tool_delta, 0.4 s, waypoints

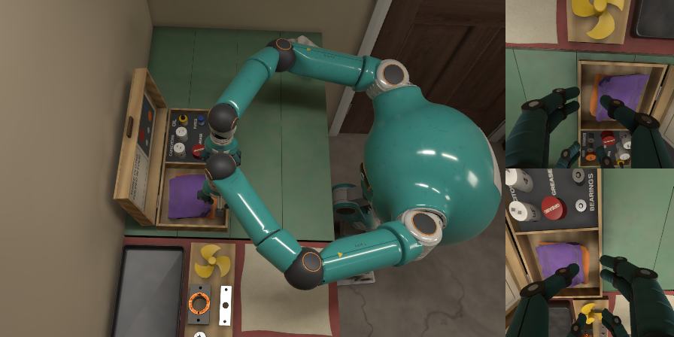R -44 1229 609, -4 100 -4, 100 4 -3, 30, tips 0 -24 146, 12 23 147, -12 23 147. L -45 1231 494, -4 100 4, -100 -4 2, 29, tips 0 24 146, 12 -22 146, -12 -22 146. Base. Camera 2126, 4 90 44, 100 -4 0

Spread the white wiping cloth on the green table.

R500500500500500500499t500500500i500500500m500500500 L500500500500500500499t500499500i500501500m500501500 B454502486
